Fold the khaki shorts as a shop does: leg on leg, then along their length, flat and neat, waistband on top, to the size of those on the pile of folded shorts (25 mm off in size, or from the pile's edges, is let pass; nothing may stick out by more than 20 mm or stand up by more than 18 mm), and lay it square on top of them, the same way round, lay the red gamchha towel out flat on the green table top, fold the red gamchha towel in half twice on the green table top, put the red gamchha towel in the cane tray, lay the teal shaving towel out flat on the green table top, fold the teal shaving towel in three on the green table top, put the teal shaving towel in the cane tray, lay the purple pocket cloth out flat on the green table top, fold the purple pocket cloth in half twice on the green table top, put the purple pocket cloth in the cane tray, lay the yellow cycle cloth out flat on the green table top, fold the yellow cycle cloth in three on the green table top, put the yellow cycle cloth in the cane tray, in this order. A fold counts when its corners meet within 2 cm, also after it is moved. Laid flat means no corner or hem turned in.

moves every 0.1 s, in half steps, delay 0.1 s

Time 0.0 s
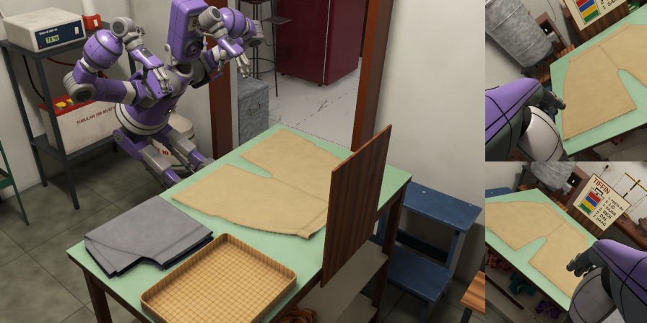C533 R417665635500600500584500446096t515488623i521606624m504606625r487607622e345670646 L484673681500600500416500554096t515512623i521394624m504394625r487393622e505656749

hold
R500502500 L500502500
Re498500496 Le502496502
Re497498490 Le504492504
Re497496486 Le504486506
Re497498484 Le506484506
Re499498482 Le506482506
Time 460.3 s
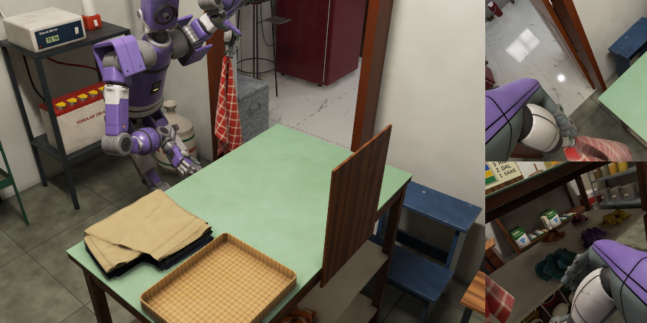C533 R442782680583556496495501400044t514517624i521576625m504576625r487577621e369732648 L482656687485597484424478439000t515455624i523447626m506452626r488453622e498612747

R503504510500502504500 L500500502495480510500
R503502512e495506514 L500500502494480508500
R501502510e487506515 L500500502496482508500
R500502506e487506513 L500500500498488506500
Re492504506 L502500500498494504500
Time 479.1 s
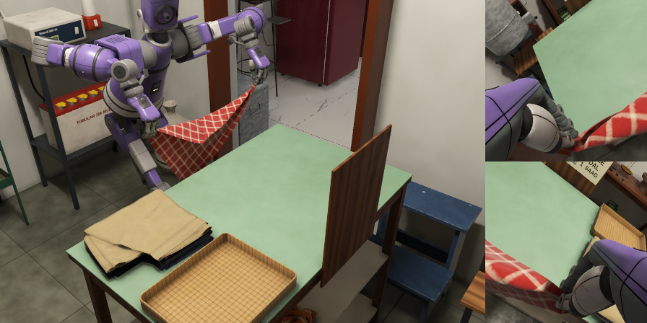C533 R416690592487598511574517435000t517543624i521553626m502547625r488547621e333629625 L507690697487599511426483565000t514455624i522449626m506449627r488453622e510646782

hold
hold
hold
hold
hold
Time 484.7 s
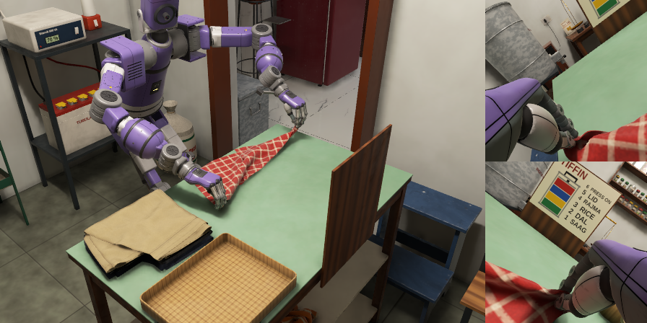C533 R476731549540588475575453454000t517543624i521553626m502547625r488547621e379670605 L548722663520596483428527564000t514456624i522449626m506450627r488453622e516664761

Re504490500
Re506488500
hold
Re506490500
R504500498500500498500
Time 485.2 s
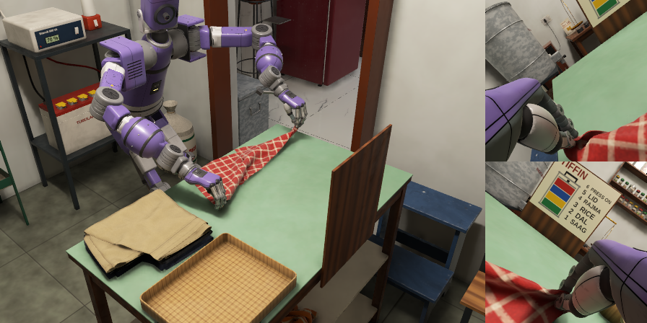C533 R476731549540588475575453454000t517543624i521553626m502547625r488547621e380668605 L548722664520596483428527564000t514456624i522449626m506450627r488453622e516664761

R508504494498500496500e506516502
R509508487496500494500e506528504
R511510485496500492500e514528503
R509508489e512518503
R506504498e506508502
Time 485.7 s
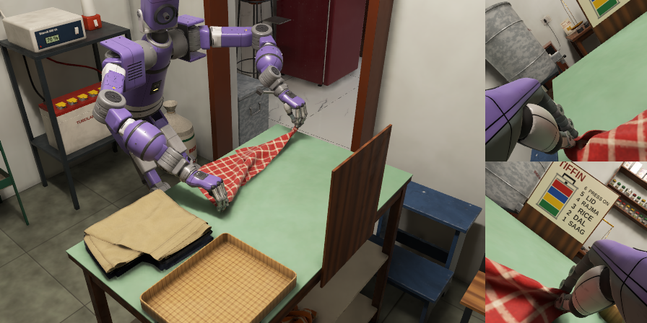C533 R478733547543586473573449455000t517543624i521553626m502547625r488547621e383673606 L548722664520596483428527564000t514456624i522449626m506450627r488453622e516664761

Re502502500
hold
hold
hold
R500496498500500502500t503532482i498478489m503491494r500501500
R502490498502500504500t501517491i499491495m501500498r499508501
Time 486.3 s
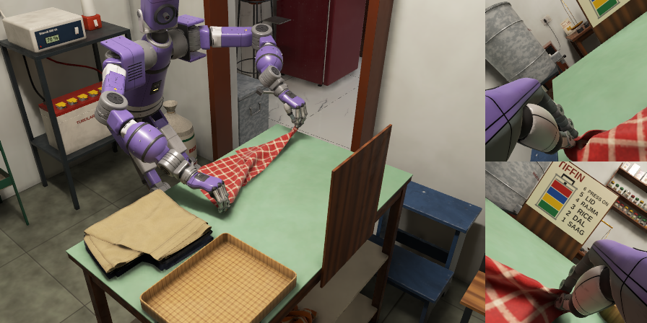C533 R478733547544586473573449455000t517543624i521553626m502547625r488547621e383673606 L548722664520596483428527564000t514456624i522449626m506450627r488453622e516664761

R502478498504500506500t499491499i500511500m501517500r498522503
R500466500504500506500t498476501i500519499m500523501r499523502
R498462502502500506500t498473501i499519499m501521500r501516499
R498464502502500506500t499480501i500514499m502515500r502507498
R498464504t500493500i500505500r501506498
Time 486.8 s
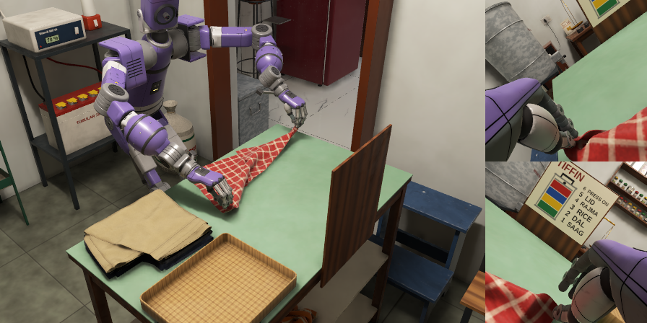C533 R478726547539589475576453454034t515522624i521572625m503569625r487570623e385661605 L548722664520596483428527564000t514456624i522449626m506450627r488453622e516664761

R496466504504500504500t500499500
R494464506504500506500t500501500m500501500
R492466508r500501500
R493464512502500506500
R491468513
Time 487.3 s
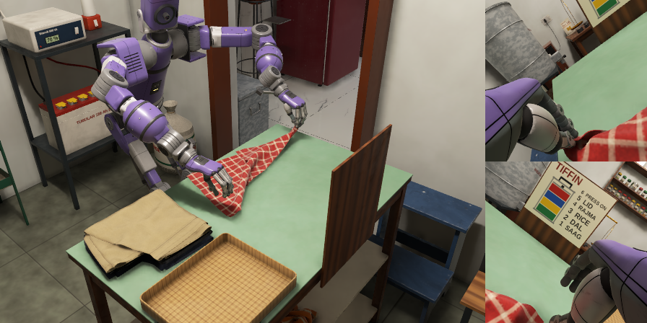C533 R477717548536591478577457453041t515519624i521575626m504575625r488575621e385650606 L548722664520596482428527564000t514456624i522449626m506450627r488453622e516664761

R491464513502500506500
R489468515504500506500
R489466517
R487470519502498504500
R487468519502500506500
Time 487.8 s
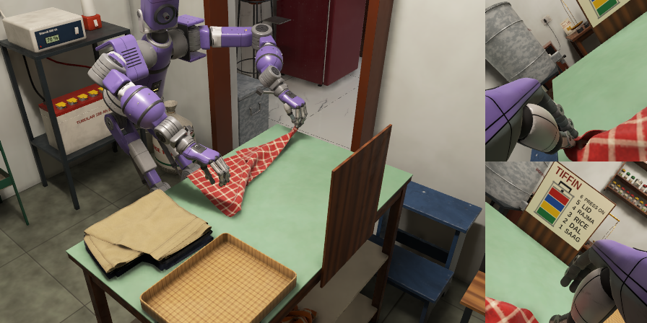C533 R474709552533592480579462452041t515519624i521575626m504575625r488575621e383638609 L548722664520596483428527564000t514456624i522449626m506450627r488453622e516664761

R487470519504500506500
R487474517502500504500
R489484513502500504500
R494490506
hold
